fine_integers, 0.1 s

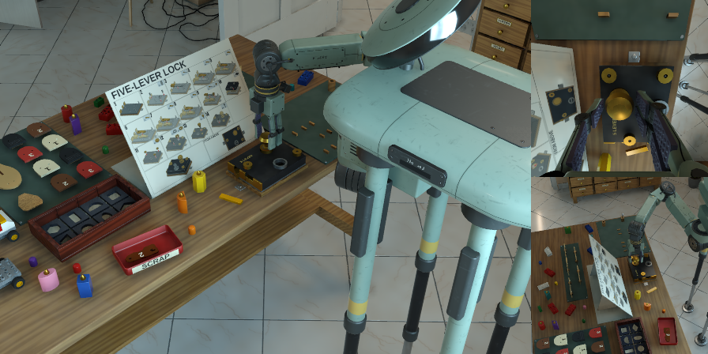R 594 -45 888, 0 0 -100, -100 -1 0, 51. Base. Camera -488 1015 1960, 56 -54 -63, -70 -71 0
59423,-4484,88827,-22271,22105,-24,5129,0,0,0

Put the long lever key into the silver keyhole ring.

59423,-4485,89327,-22272,22106,-23,5129,-2,-10,-1
